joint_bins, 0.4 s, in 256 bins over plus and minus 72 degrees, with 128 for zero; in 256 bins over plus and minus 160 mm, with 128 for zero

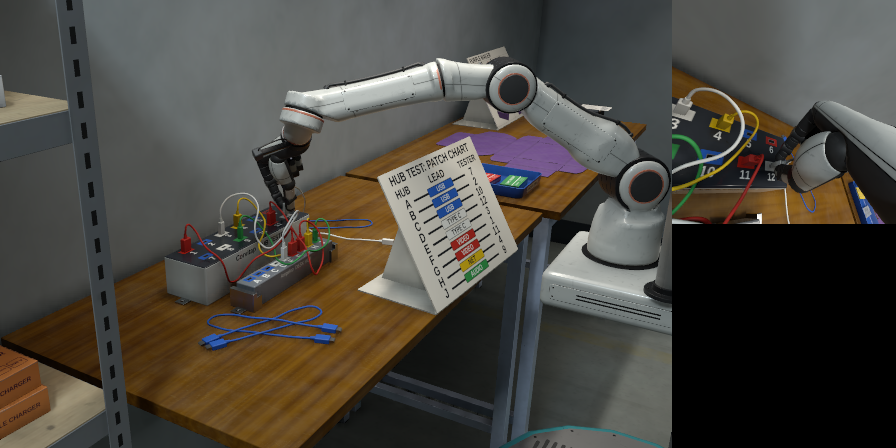R joints -36 49 54 -69 83 45, 759 314 998, -1 -24 -97, 91 -40 9, 0, tips 15 50 176, 24 72 176, 9 64 89, -15 61 80, -31 59 72. Torso joints 507. Base. Camera -192 1623 1560, 49 -80 -36, -85 -53 1

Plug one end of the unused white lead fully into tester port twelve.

128 128 129 128 127 130 0 131 142 122 131 114 119 128 128 129 128 128 128 128 128 129 128 128 128 128
